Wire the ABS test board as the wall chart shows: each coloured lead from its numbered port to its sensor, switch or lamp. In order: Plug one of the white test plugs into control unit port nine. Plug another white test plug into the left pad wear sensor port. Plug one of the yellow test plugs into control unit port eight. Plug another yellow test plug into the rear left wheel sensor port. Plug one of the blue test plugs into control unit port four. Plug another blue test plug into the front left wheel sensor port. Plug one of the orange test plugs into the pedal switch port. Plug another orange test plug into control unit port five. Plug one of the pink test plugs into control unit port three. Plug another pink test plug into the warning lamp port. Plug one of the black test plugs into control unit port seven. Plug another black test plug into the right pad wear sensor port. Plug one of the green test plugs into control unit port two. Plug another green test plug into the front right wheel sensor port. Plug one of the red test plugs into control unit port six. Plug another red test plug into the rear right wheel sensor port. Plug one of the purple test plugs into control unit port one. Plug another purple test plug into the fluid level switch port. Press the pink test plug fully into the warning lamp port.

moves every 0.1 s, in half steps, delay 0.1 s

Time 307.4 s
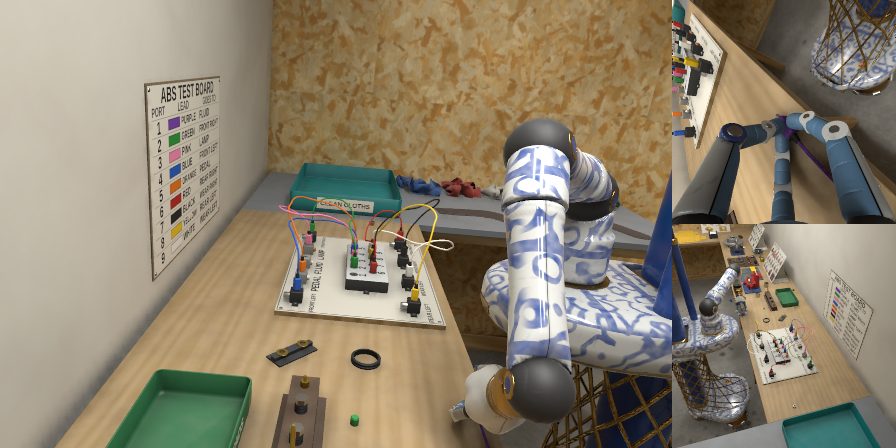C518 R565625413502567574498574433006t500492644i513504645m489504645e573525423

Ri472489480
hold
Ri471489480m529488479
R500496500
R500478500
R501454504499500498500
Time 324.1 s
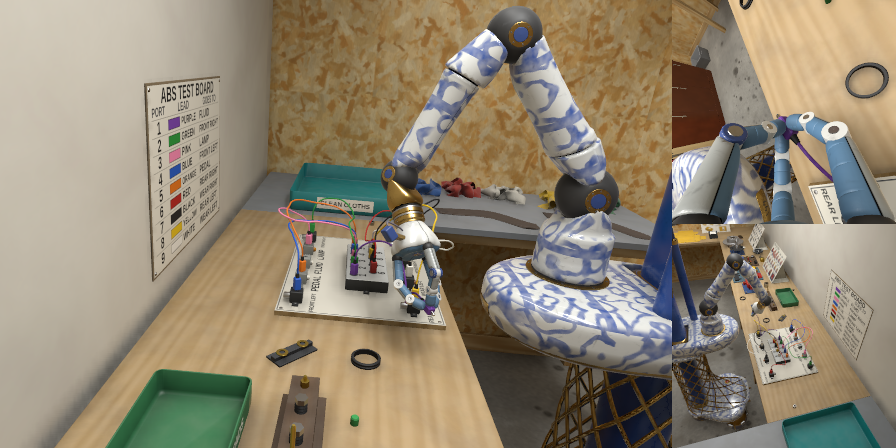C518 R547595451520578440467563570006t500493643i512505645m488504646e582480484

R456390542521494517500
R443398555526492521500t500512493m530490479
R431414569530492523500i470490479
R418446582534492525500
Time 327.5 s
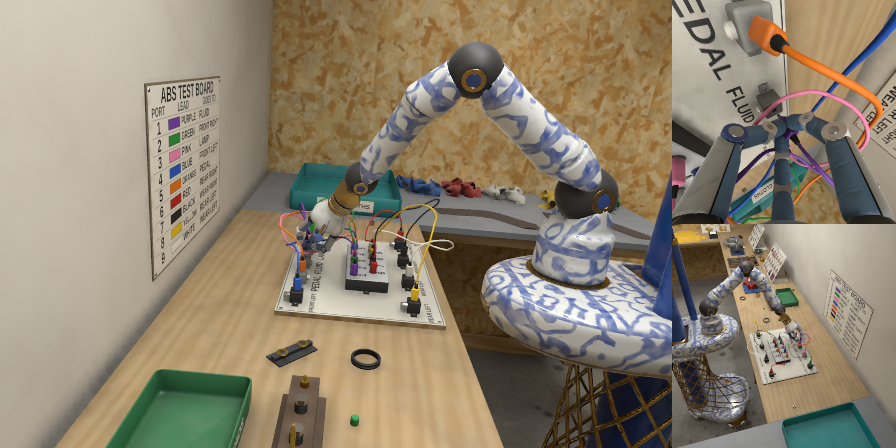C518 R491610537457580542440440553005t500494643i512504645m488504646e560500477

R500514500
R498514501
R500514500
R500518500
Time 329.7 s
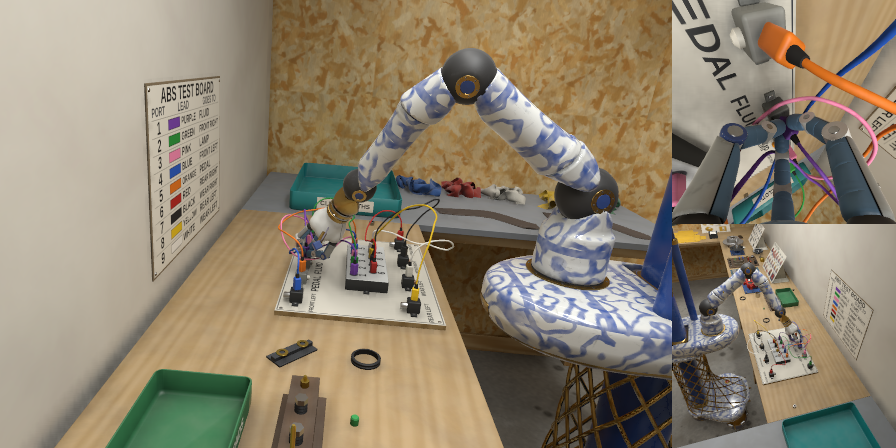C518 R491615537458581541440441554010t500490643i514505645m487505646e558502477

Rt500491502i506506501m494507501
Rt500491503i503503501m497503501
Rt500491503i501500500m499500500
Rt500490503i499499500
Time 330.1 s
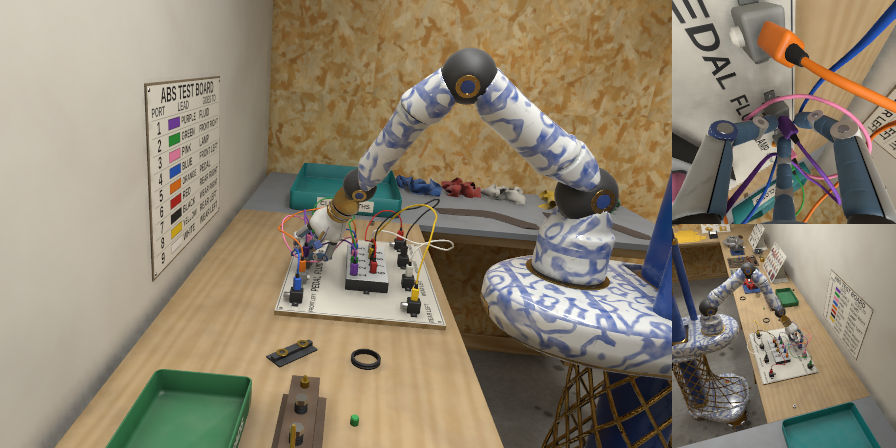C518 R491615537458581541440441554025t500483644i519511647m481511647e558502477

Rt500489504m501499500
R503496498499500498500t500489504
R510478490494500495500t500488504
R515460487485500486500t500490504
R515440487476502475500t500501500
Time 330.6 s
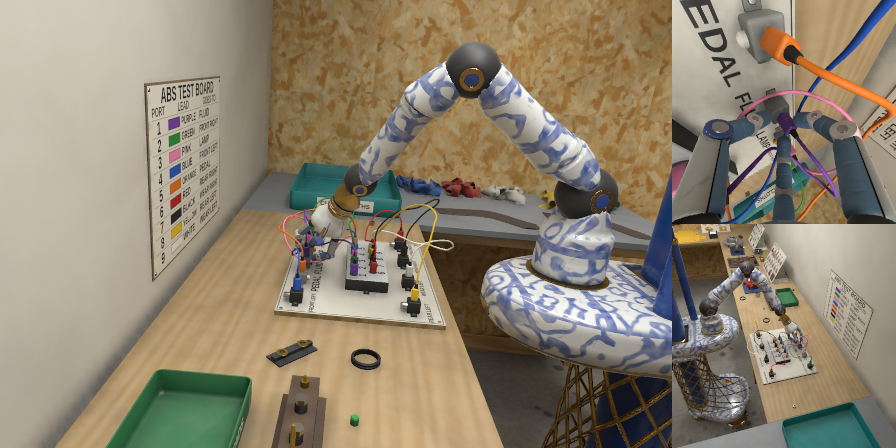C518 R493610535462584537437447557031t500472648i518511646m482511647e563497482

R515426490466502465500t500506499
R509414492456500457500t500506498
R505400494452498458500t500504499
R504380495455498470500
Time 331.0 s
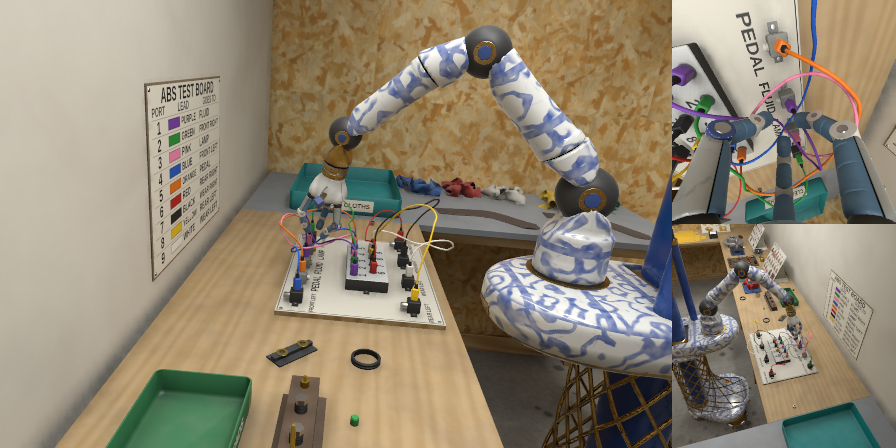C518 R496593533488599512428483567027t500478647i518511646m482511647e571491502

R506370501453502481500
R510374510442508489500
R524396532438514491500
R556432564453520491500
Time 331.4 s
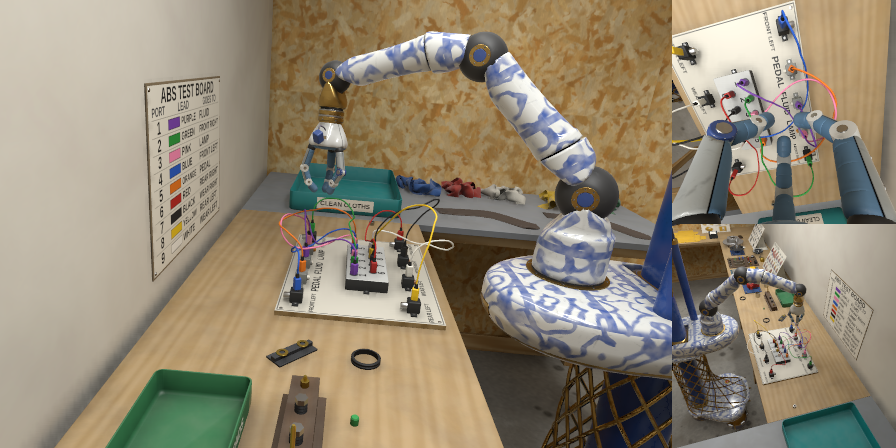C518 R499567535497597474431517571026t500479647i518511646m482511647e573495515

R583462586470524489500
R594482596485526488500
R596494599494524487500
R595498597498524487500
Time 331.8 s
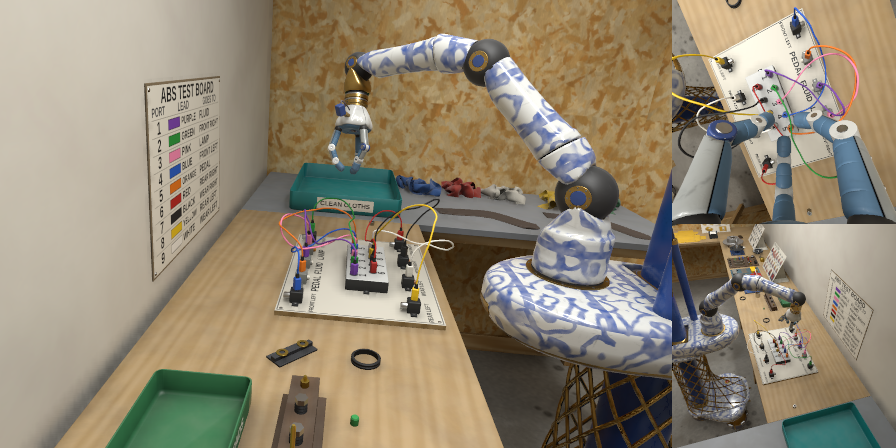C518 R518562554498592462447532579026t500479647i518511646m482511647e581495525

R597500596501524487500
R597502596504524488500
R596504595509524489500
R593508594517524489500
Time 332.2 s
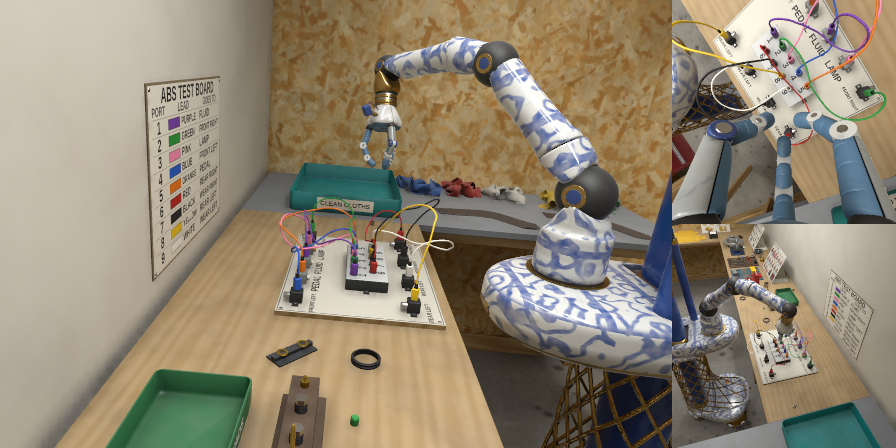C518 R539562575499594465466533588026t500479647i518511646m482511647e588495532

R594510591525524490500
R594512591530526491500
R590512586532524493500
R581512580529522497500
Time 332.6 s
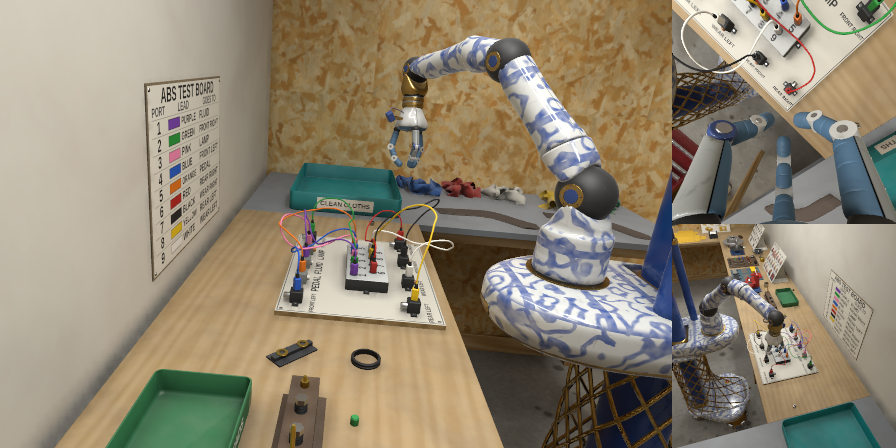C518 R559565596500599484485516597026t500479647i518511646m482511647e595492534

R569510569527520496500
R555508557522516497500
R541506542519512499500
R529504529512508499500
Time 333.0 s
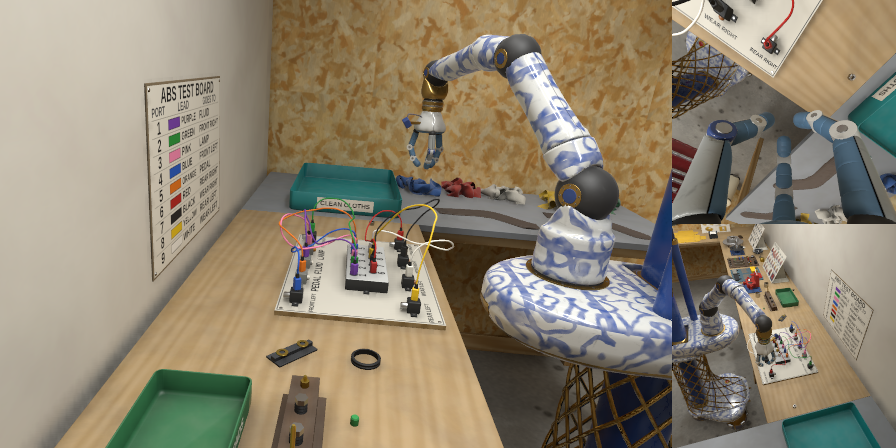C518 R572567609500600499497501600026t500479647i518511646m482511647e599490534

R517502518507504500500
R507502507504502499500
hold
hold
